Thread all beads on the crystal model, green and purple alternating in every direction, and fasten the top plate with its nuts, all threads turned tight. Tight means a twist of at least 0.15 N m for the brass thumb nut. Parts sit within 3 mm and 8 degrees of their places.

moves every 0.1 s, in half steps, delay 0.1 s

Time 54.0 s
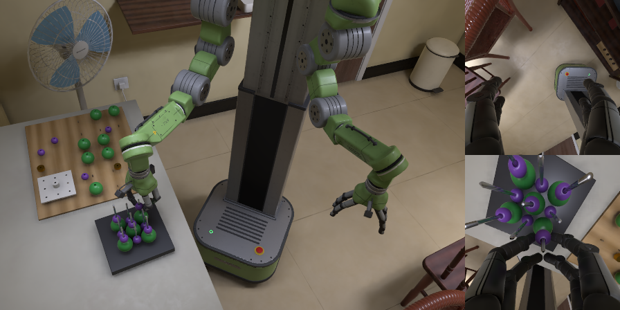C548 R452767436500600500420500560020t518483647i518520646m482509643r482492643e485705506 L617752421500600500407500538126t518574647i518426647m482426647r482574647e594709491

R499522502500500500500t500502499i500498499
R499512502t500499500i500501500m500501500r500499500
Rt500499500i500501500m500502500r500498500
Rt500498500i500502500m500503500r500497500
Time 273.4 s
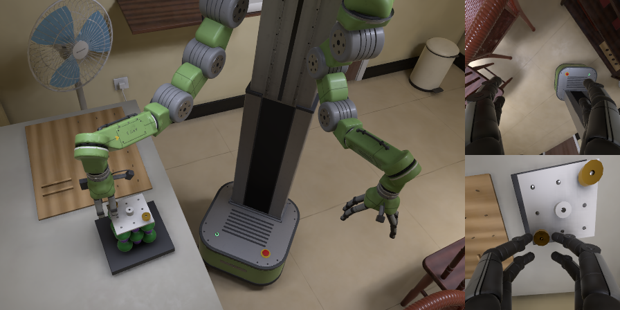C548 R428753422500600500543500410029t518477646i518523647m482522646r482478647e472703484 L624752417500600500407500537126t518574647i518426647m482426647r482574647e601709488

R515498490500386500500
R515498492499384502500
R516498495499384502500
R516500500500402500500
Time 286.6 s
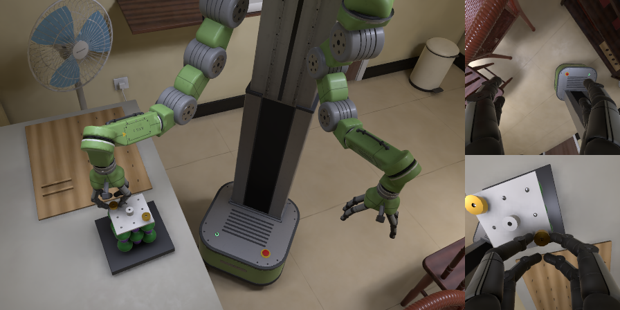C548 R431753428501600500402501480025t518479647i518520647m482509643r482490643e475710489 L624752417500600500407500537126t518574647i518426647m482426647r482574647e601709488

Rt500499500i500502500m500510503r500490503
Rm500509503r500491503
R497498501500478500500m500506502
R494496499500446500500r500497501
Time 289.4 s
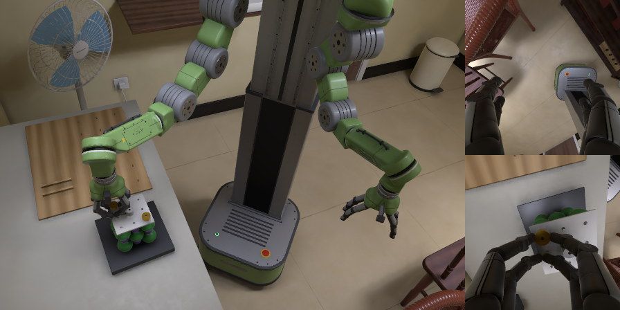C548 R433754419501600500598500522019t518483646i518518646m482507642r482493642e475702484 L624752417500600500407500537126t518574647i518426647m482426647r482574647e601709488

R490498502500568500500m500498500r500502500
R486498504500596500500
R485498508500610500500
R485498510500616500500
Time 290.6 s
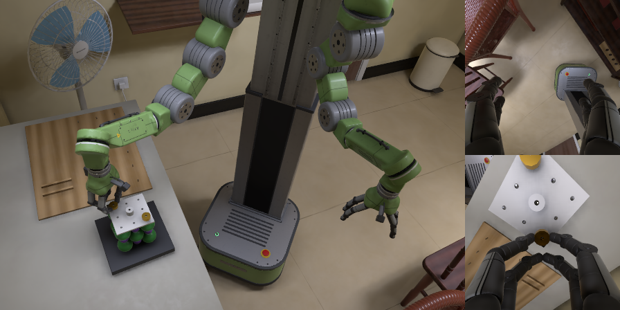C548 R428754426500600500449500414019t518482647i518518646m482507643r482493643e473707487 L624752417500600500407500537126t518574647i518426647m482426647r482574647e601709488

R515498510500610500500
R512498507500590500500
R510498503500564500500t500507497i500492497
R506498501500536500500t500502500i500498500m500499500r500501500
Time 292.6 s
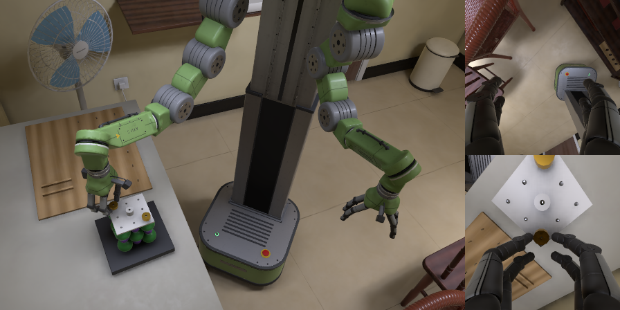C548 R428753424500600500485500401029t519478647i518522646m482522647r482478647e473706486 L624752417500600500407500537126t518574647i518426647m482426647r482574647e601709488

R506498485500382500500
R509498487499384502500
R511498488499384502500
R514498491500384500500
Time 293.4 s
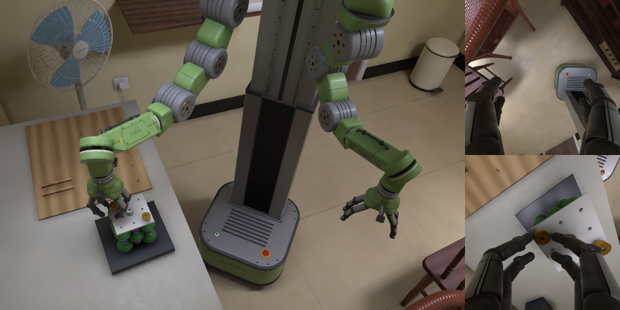C548 R432753419501600500600499499029t519478647i518522646m482522647r482478647e474702483 L625752417500600500407500537126t518574647i518426647m482426647r482574647e601709488

R507502504500464500500t500505500i500496500m500495500r500505500
R504500502500486500500t500505500i500496500m500495500r500505500
Ri500496500m500495500r500505500
Rt500502499i500498499m500497499r500503499
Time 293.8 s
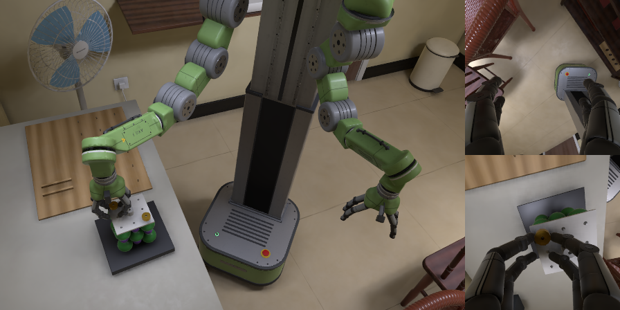C548 R433754419501600500597499523022t519482647i518520646m482517647r482483647e475701484 L625752417500600500407500537126t518574647i518426647m482426647r482574647e601709488

Rt500505498i500493498m500494497r500507497
Rt500509497i500488496m500490496r500510496
R499498502499510502500t500510497i500487496m500490496r500510496
R495498502499538502500t500510496m500492497r500507497
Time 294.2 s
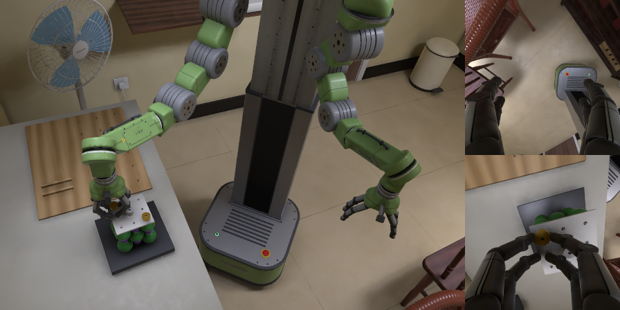C548 R433754419500600500598500522020t519483647i518518646m482509644r482491644e475701483 L624752417500600500407500537126t518574647i518426647m482426647r482574647e601709488

R490498502500568500500i500487496
R486498504500594500500
R485498508500610500500m500497499
R485498510500616500500
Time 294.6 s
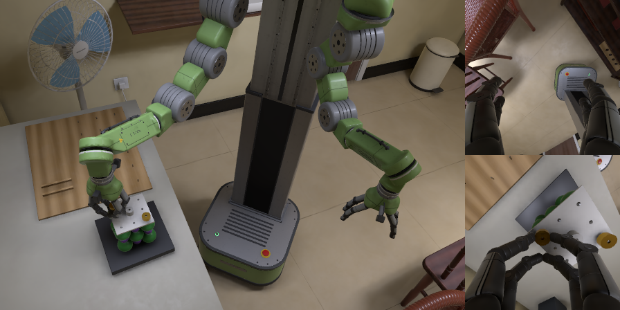C548 R431754419500600500594500467020t519483646i518518646m482506643r482493643e474702483 L624752417500600500407500537126t518574647i518426647m482426647r482574647e601709488

R488498514500618500500
R492498516500616500500
R495498518500616500500
R499498520500618500500
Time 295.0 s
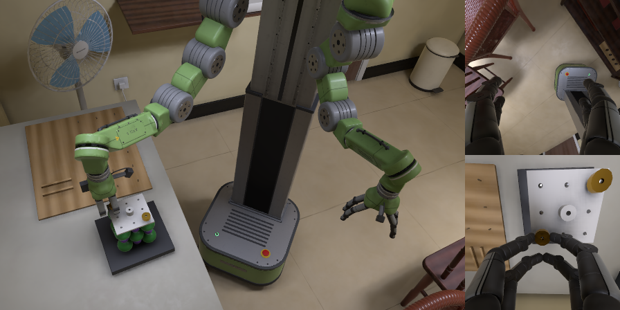C548 R428754422500600500535500406019t519482646i518518646m482507643r482493643e472703484 L624752417500600500407500537126t518574647i518426647m482426647r482574647e601709488

R501498519500616500500
R507498517500616500500
R509498516500618500500
R513498514500616500500
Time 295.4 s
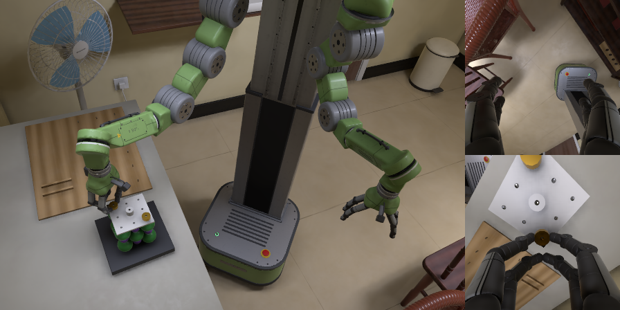C548 R428754426500600500450500413019t519482646i518518646m482507643r482493643e473707487 L624752417500600500407500537126t518574647i518426647m482426647r482574647e601709488

R514498512501610498500
R512498507501590498500
R510498503500566500500t500507498i500492497m500498499r500502499
R506498501500536500500t500502500i500498500m500499500r500501500
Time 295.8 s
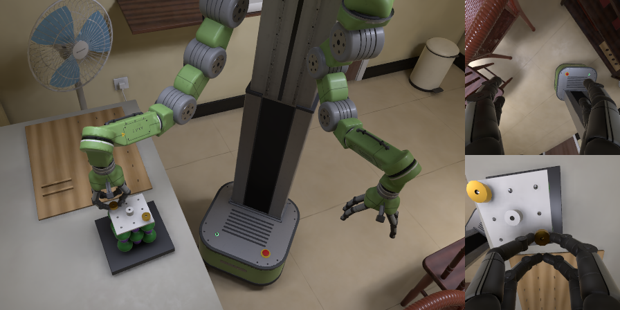C548 R431754428501600500405500470020t518482646i518517646m482507643r482493643e475710489 L625752417500600500407500537126t518574647i518426647m482426647r482574647e601709488

R502498501500512500500t500499500i500501500m500501500r500499500
R502498501500502500500i500501500m500502500r500498500
Rt500498499i500502500m500502500r500498500
Ri500503500m500503500r500497500
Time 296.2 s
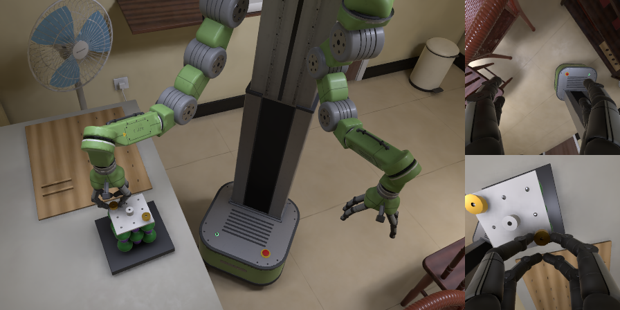C548 R431754428500600500402500480023t518480647i518519647m482508643r482492643e475710489 L624752417500600500407500537126t518574647i518426647m482426647r482574647e601709488

Rt500496500i500504500m500504500r500496500
Rt500498500i500502500m500507501r500493501
R499498502500486500500m500509502r500491502
R493496501500456500500m500509503r500492503
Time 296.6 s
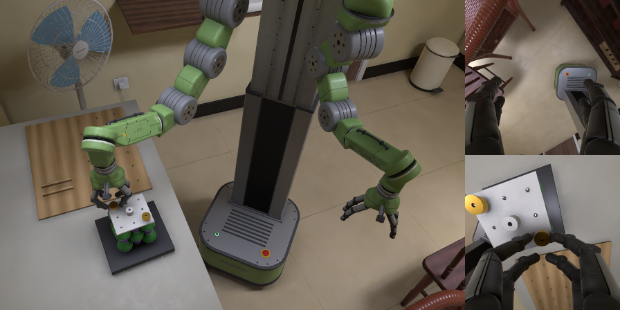C548 R432754428500600500402500479029t518477646i518522647m482513644r482486643e475710489 L625752417500600500407500537126t518574647i518426647m482426647r482574647e601709488

R490496497500426500500m500507502r500494502
R488498493499402502500r500496501
R487498491497388501500m500502501r500497501
R490498488498384499500
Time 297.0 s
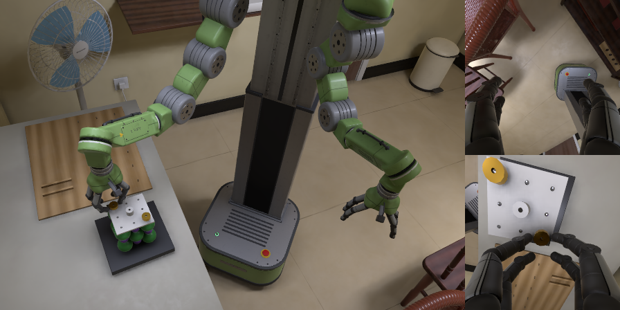C548 R429753427500600500432500427029t518477646i518522647m482521646r482479646e474708488 L624752417500600500407500537126t518574647i518426647m482426647r482574647e601709488

R496498486500384500500
R500498484499384502500
R501498485499384502500
R506496485500384500500
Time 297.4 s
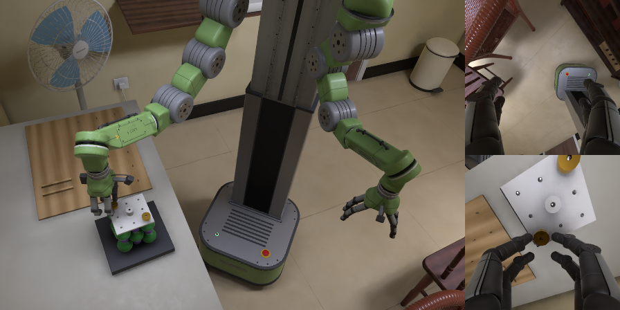C548 R428753423500600500512500401029t518477646i518522647m482522647r482478647e472705485 L624752417500600500407500537126t518574647i518426647m482426647r482574647e601709488

R509498487500384500500
R513498489497384501500
R515498492498384499500
R516498495500382500500
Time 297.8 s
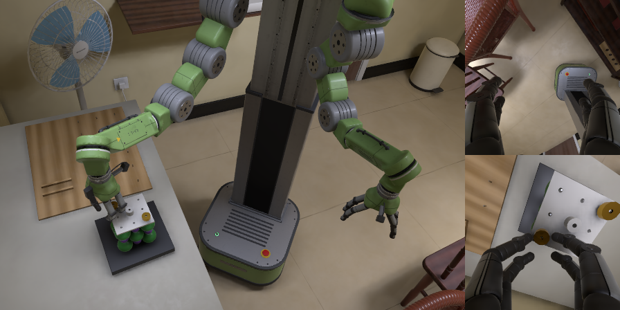C548 R430753420500600500584499445029t518477646i518522647m482522647r482478647e473702483 L624752417500600500407500537126t518574647i518426647m482426647r482574647e601709488

R516498500499394502500
R514500503499416502500
R510500503500442500500t500504500i500495500m500495500r500505500
R506502501500470500500
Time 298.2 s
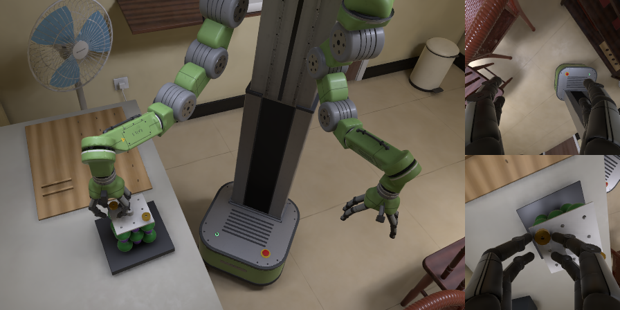C548 R433753419500600500599500514029t518477646i518522647m482522647r482478647e475702484 L625752417500600500407500537126t518574647i518426647m482426647r482574647e601709488

R502500501500490500500t500504500i500495500m500495500r500505500
Rt500504500i500499500m500495500r500505500
Rt500501500i500498500m500499500r500501500
Rt500503499i500493498m500495498r500505498
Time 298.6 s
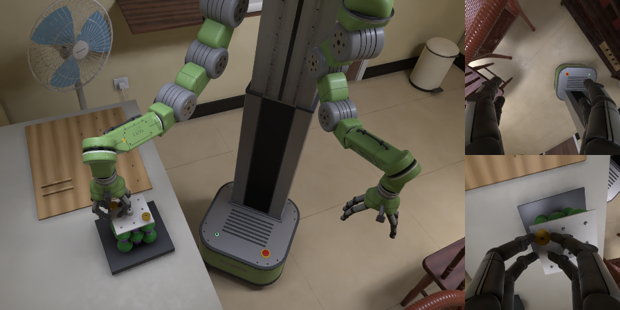C548 R433754419500600500597500523022t518482647i518520647m482516647r482484647e475702484 L625752417500600500407500537126t518574647i518426647m482426647r482574647e601709488

Rt500506497i500487495m500491496r500509496
Rt500508497i500485494m500488495r500511495
hold
Rt500509497i500485495r500505498
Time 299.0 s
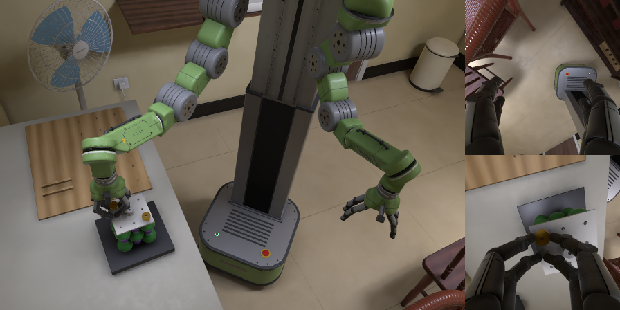C548 R433754419500600500597500522020t518482646i518518646m482507643r482493643e475702484 L625752417500600500407500537126t518574647i518426647m482426647r482574647e601709488

R499498502r500504499
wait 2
R495498502500530500500
R490498502500566500500
R485500503500592500500
R483500507500608500500
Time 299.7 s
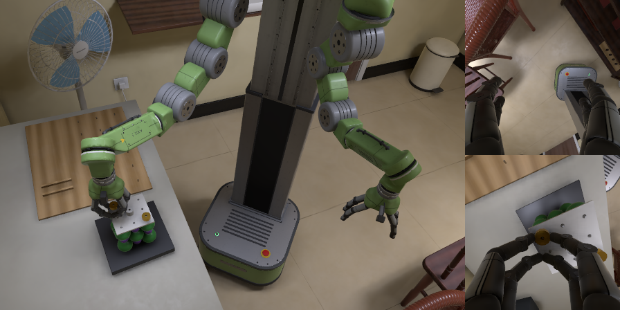C548 R432754419500600500600500499019t518483646i518518647m482506643r482493643e474702483 L625752417500600500407500537126t518574647i518426647m482426647r482574647e601709488

R484498512500616500500
R486498513500616500500
R490500515500616500500
R492498519500616500500
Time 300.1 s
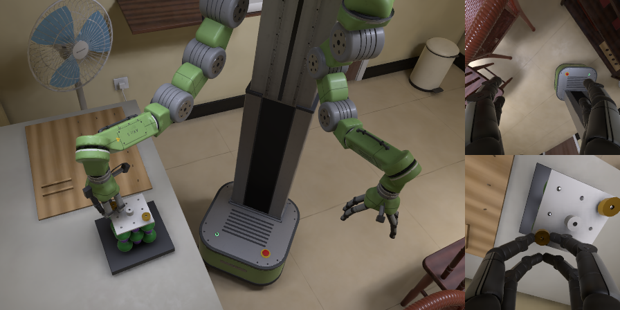C548 R429754421500600500566500425019t518482646i518518646m482506643r482493643e472703484 L625752417500600500407500537126t518574647i518426647m482426647r482574647e601709488

R496498520500616500500
R500500521500616500500
R506500519500616500500
R509500518500616500500
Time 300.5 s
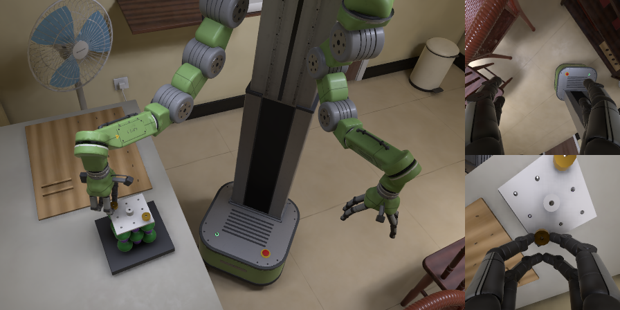C548 R428754424500600499485499401019t518482646i518517647m482506643r482493643e473706486 L625752417500600500407500537126t518574647i518426647m482426647r482574647e601709488

R512500516501618498500
R514500512501614498500
R513498509500594500500
R511498506500570500500t500507497i500490496m500498499r500502499
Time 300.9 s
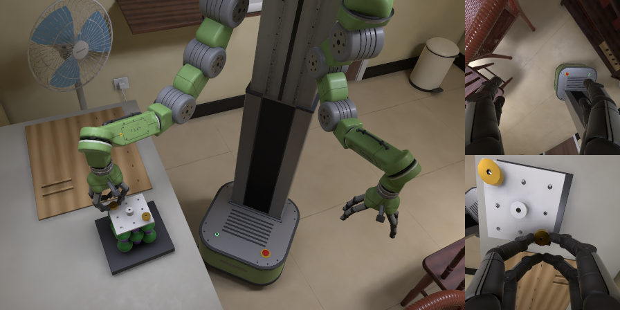C548 R430754428500600499415500448019t518482646i518517646m482506643r482493643e474709488 L624752417500600500407500537126t518574647i518426647m482426647r482574647e601709488

R506500501500542500500t500502499i500497499m500499500r500501500
R504500502500516500500t500499500i500501500m500501500r500499500
R502498501500504500500t500499500m500501500r500499500
Rt500499500i500502500m500502500r500498500
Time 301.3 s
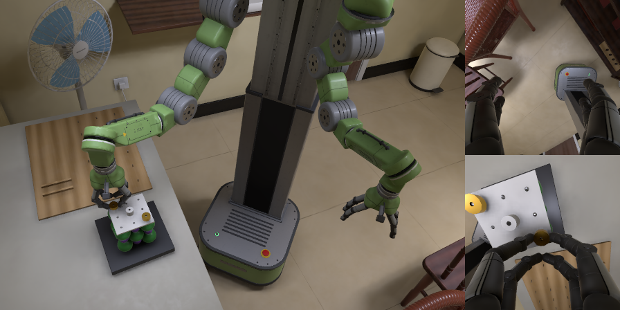C548 R431754428500600499402500480022t518480646i518518647m482507643r482493643e475710489 L625752417500600500407500537126t518574647i518426647m482426647r482574647e601709488

Rt500498500i500502500m500503500r500497500
Rt500497500i500504500m500504500r500496500
Rt500497500i500503500
Rt500499500m500508502r500492502
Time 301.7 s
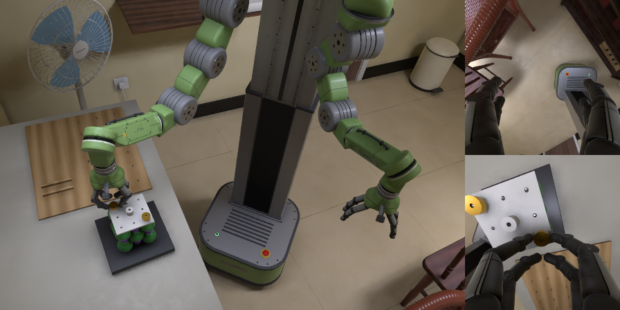C548 R431754428500600499402500481027t518478647i518521647m482510643r482490643e475710489 L624752417500600500407500537126t518574647i518426647m482426647r482574647e601709488

R499498502500492500500t501501500m500509503r500491503
R495496502500464500500m500509503r500492503
R491494500500434500500r500495502
R489496494500408500500m500503501r500497501
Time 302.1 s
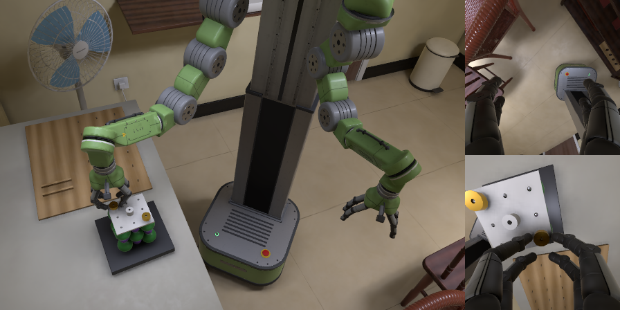C548 R431754428500600500405500470029t518477646i518522647m482519646r482481646e475710489 L625752417500600500407500537126t518574647i518426647m482426647r482574647e601709488

R488498489500390500500m500502500r500498500
R490498488500384500500
R493498487499384502500m500501500r500499500
R497498485497384501500
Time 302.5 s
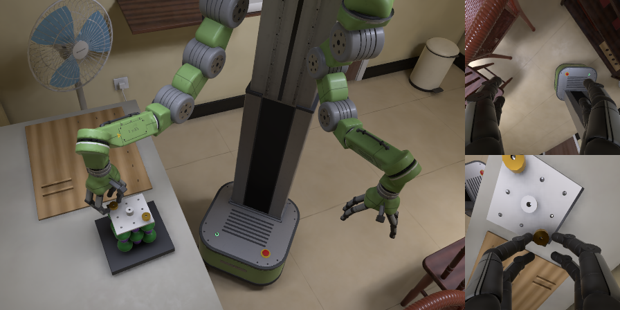C548 R428753426501600500453501412029t519478647i518522647m482522646r482478646e473706487 L624752417500600500407500537126t518574647i518426647m482426647r482574647e601709488

R501498485498382499500
R506498485500382500500
R508498486499384502500
R511498488499382502500
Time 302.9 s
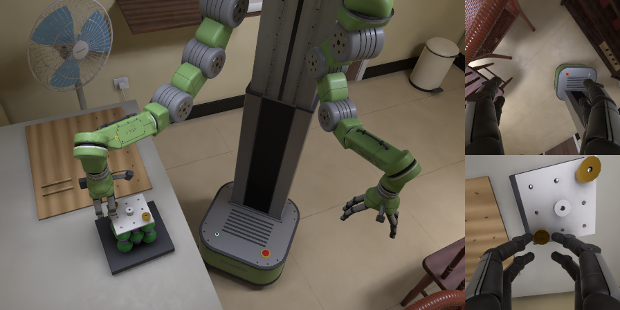C548 R428753422501600500539500408029t519478647i518522647m482522646r482478647e472703484 L624752417500600500407500537126t518574647i518426647m482426647r482574647e601709488

R515498492500382500500
R518498496500382500500
R517498498498388499500
R515500501500408500500
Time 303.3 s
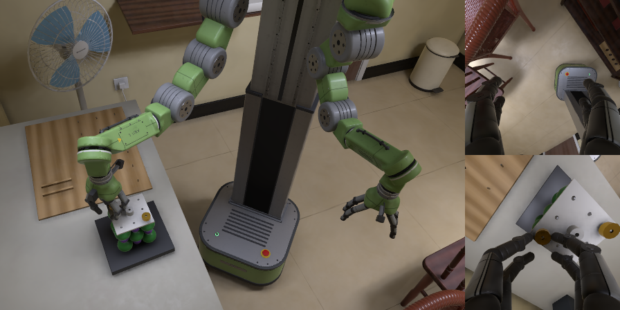C548 R431753419500600500596500471029t519478647i518522647m482522646r482478647e473702483 L625752417500600500407500537126t518574647i518426647m482426647r482574647e601709488

R511500501500432500500t500503500i500497500m500497500r500503500
R507502504500462500500t500509500i500491500m500491500r500509500
R504500502500486500500t500503499i500495499m500496499r500504499
Rt500509497i500485495m500486495r500514495
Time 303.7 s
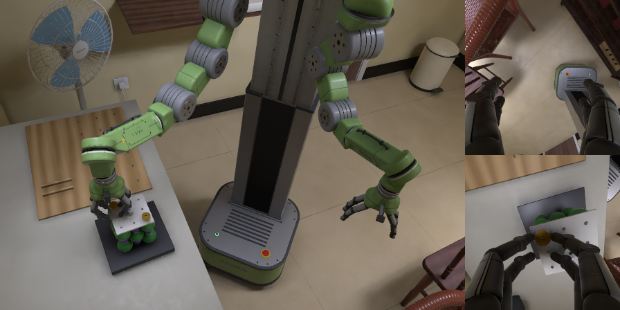C548 R433754419500600500597500523023t519481647i518520647m482519647r482481647e475702484 L625752417500600500407500537126t518574647i518426647m482426647r482574647e601709488

Rt500516492i500474488m500478489r500523489
Rt500521490i500469484m500474486r500526486
Rm500483490r500517490
Rt500522491i500468484m500482491r500518491
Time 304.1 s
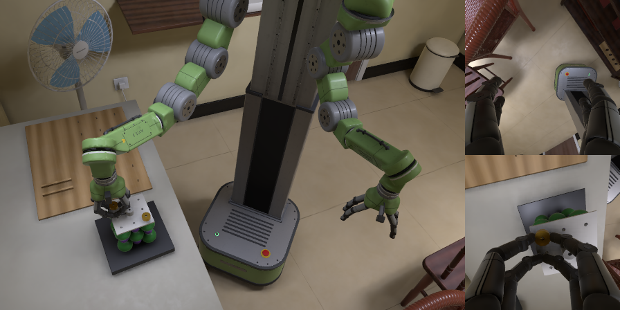C548 R433754419500600500597499525018t519483646i518518646m482506641r482495641e475702484 L625752417500600500407500537126t518574647i518426647m482426647r482574647e601709488

hold
R497498501500518500500
R493498501500546500500t500521490r500518490
R489498503500574500500
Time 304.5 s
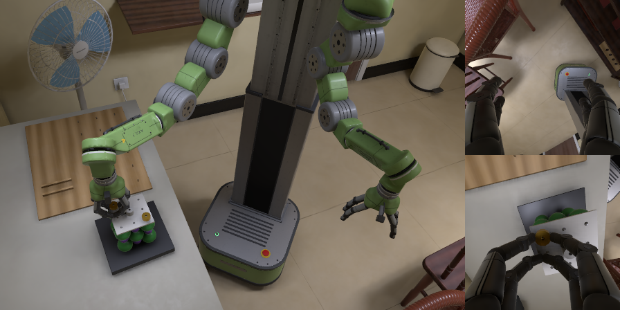C548 R433754419500600500598500519018t519484646i518518646m482506642r482495642e475702483 L625752417500600500407500537126t518574647i518426647m482426647r482574647e601709488

R486498504500596500500
R486498506500600500500
R488498510500594500500
R491498509500582500500
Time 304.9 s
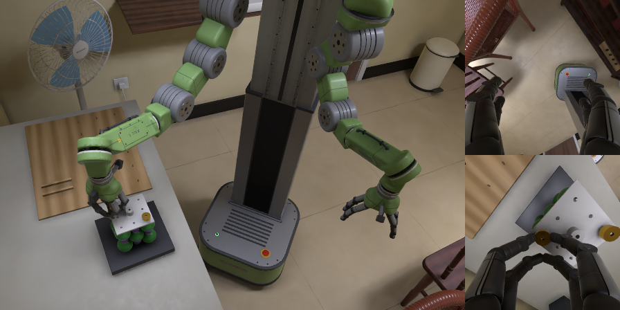C548 R430754420501600500590499457018t519484646i518518646m482506642r482495642e473702483 L624752417500600500407500537126t518574647i518426647m482426647r482574647e601709488

R494498508500570500500
R495498509500564500500
R495498509500562500500
R497498510500560500500
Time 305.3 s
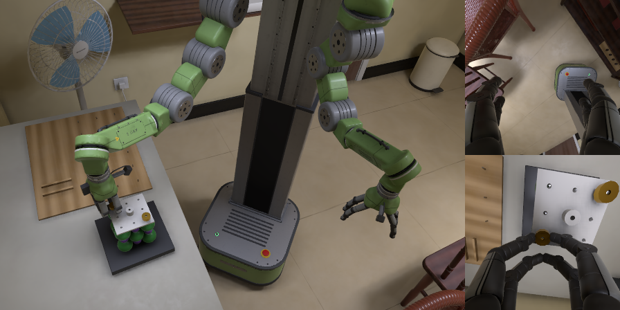C548 R428754421501600500554499416018t519484646i518518646m482506642r482495642e472703484 L624752417500600500407500537126t518574647i518426647m482426647r482574647e601709488

R497498510500560500500
R497498510500562500500
R499498511500562500500
R502498510500560500500
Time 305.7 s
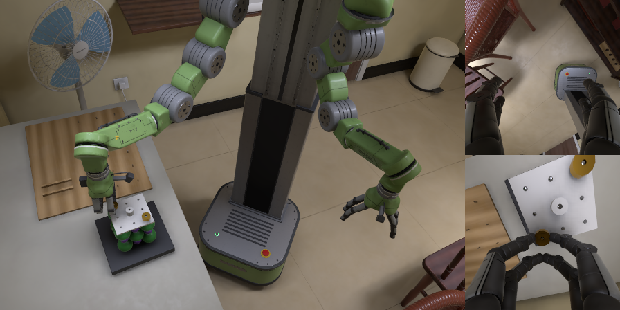C548 R428754423501600500511500401018t519483646i518517646m482506642r482495642e472705485 L625752417500600500407500537126t518574647i518426647m482426647r482574647e601709488

R502498510500560500500
R502498510500560500500
R504498509500562500500
R504498509500562500500
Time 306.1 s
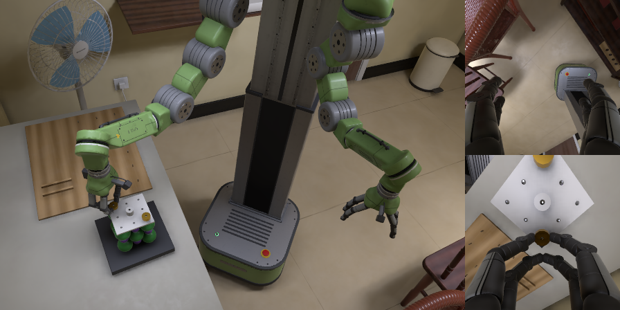C548 R428754425501600499467500406018t518483646i518517646m482506642r482495642e473707487 L625752417500600500407500537126t518574647i518426647m482426647r482574647e601709488

R504498509500562500500
R505498507500562500500
R507498508500562500500
R506498506500554500500
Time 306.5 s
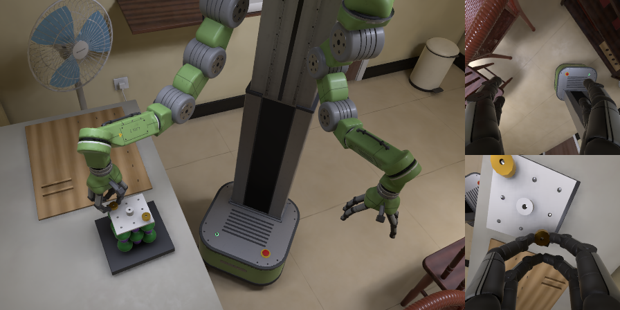C548 R429754427500600499429500430018t518482646i518517646m482506642r482495642e474708488 L625752417500600500407500537126t518574647i518426647m482426647r482574647e601709488

R504498505500540500500
R503498504500526500500
R501498503500516500500
R501498503500510500500
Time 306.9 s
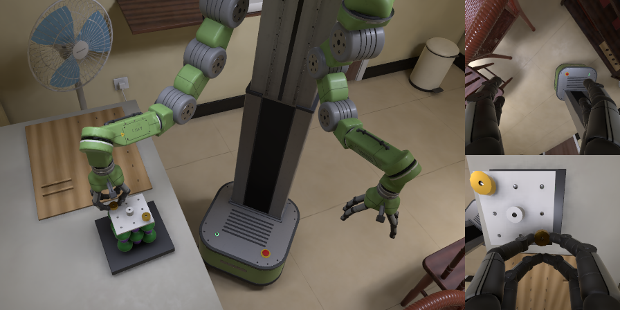C548 R430754428501600499411500455018t518482646i518517646m482506642r482495642e474709489 L625752417500600500407500537126t518574647i518426647m482426647r482574647e601709488

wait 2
Rt501517493i499477490m500487493r500513493
Rt500505498i500493498m500496498r500504498
Rt500499500i500501500m500501500r500499500
Rt500499500i500501500m500501500r500499500
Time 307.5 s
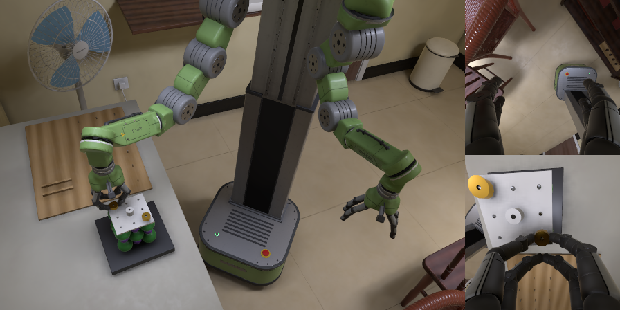C548 R430754428501600500409500458019t517482646i518517646m482506642r482495642e474710489 L625752417500600500407500537126t518574647i518426647m482426647r482574647e601709488

Rt500499500i500502500m500501500r500499500
Rt500499500i500502500m500502500r500498500
Rt501497500i500503500m500503500r500497500
hold
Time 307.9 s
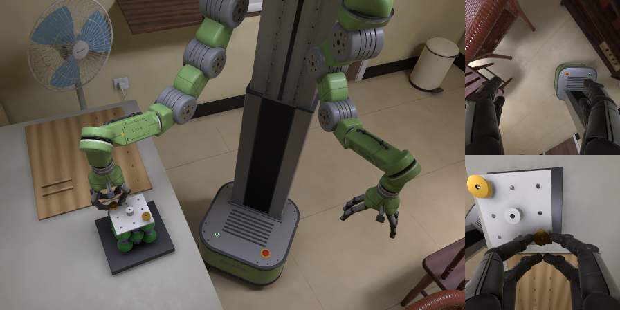C548 R430754428501600499409500458025t517479647i518520647m482508642r482492643e474709489 L624752417500600500407500537126t518574647i518426647m482426647r482574647e601709488

Rm500503500r500497500
Rt500501500m500508503r500492503
Rt500501500m500509503r500490503
Rm500509503r500491503
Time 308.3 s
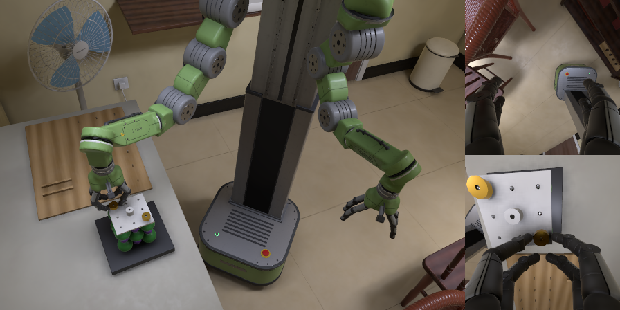C548 R430754428501600500409500459029t518477647i518522647m482514644r482486644e474710489 L624752417500600500407500537126t518574647i518426647m482426647r482574647e601709488

Rr500494502
Rm500504501r500496501
hold
R502492501t500497500i500503500m500504501r500496500
R501472503t500492500i500509500m500509501r500491500
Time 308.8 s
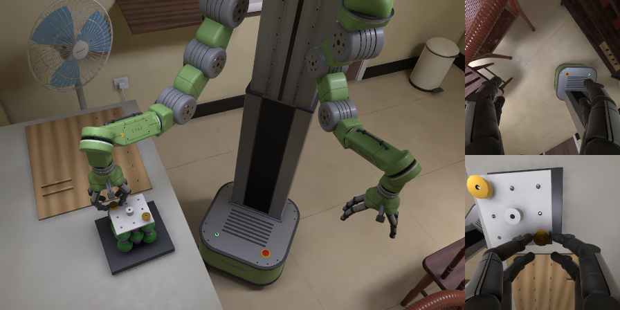C548 R430754428501600500409500459028t518478647i518522647m482522646r482478646e474710489 L625752417500600500407500537126t518574647i518426647m482426647r482574647e601709488

R497454514t500487500i500514500m500514500r500486500
R490450549500496500500t500484500i500517500m500517500r500483500
R483458584500494500500t500487500i500513500m500513500r500487500
R477476608500494500500m500508500r500492500
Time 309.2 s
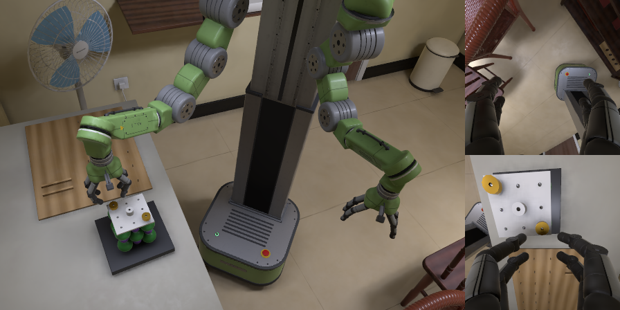C548 R429746432500600499410500457054t518464647i518535647m482535647r482465647e474709490 L625752417500600500407500537126t518574647i518426647m482426647r482574647e601709488

R474492617503492499500
R475500616503492499500
R478500601503494499500
R483502575503496499500
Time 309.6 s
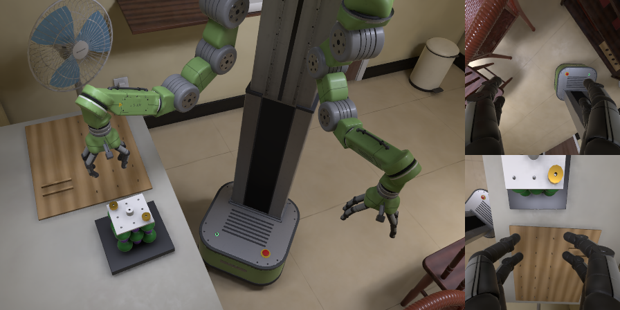C548 R424743455500600498412499452069t518457647i518542647m482542647r482458647e476709505 L625751418500600500407500537126t518574647i518426647m482426647r482574647e601709488

R490502549
R496500525
hold
hold
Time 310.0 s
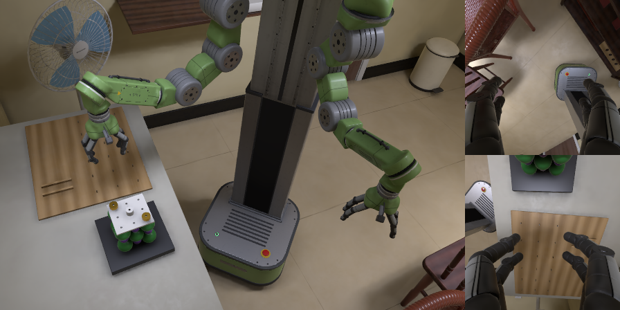C548 R421743466500600499413500451069t518457647i518542647m482542647r482458647e478709511 L624752417500600500407500537126t518574647i518426647m482426647r482574647e601709488

R501500503
hold
hold
hold
